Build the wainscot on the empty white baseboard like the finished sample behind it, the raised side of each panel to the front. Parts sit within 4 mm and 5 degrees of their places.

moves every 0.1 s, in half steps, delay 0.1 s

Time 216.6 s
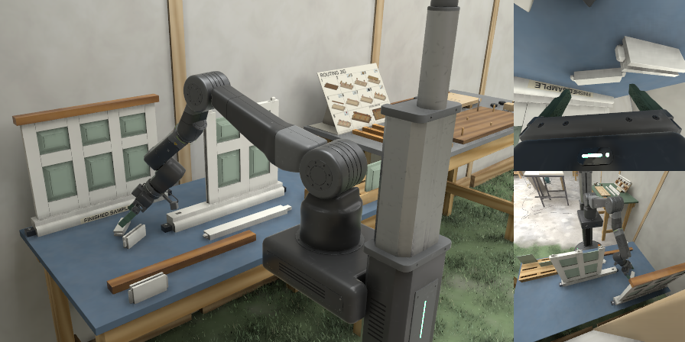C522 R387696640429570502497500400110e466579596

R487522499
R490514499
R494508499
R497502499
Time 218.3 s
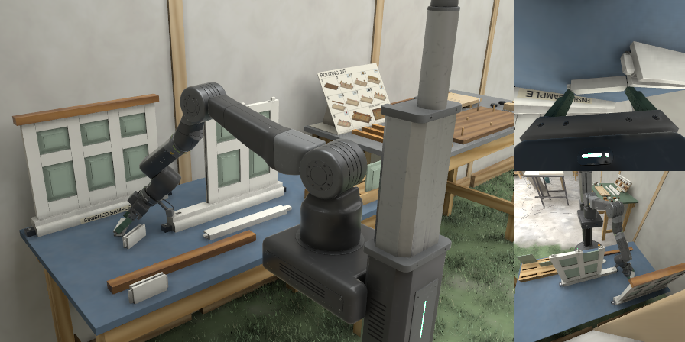C522 R384702640429570502498500400098e463585596

hold
R502488499
R502476499
R501458497500492493500
R499450496500484486500
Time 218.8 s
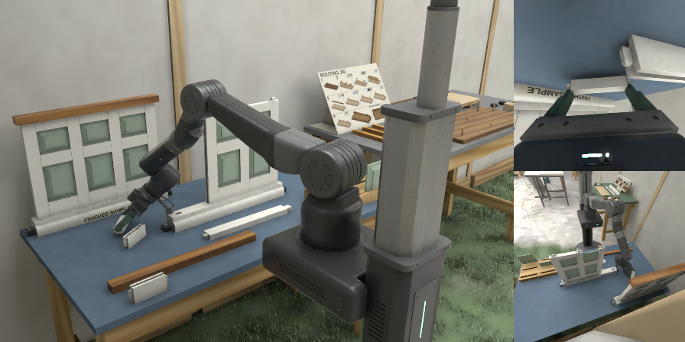C522 R384699640430571501499500400098e464583595

R501446490502474474500
R506450484505466465500
R512460478509460460500
R514474471511458459500
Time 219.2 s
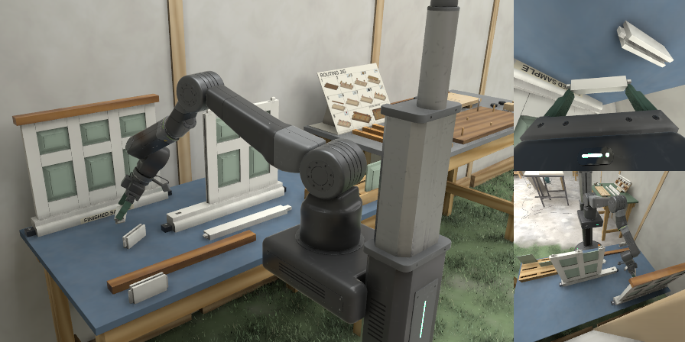C522 R384688638447584489521501402098e462577591

R515488468514458459500
R515496468518458459500
R511500471520458462500
R507498474524458464500
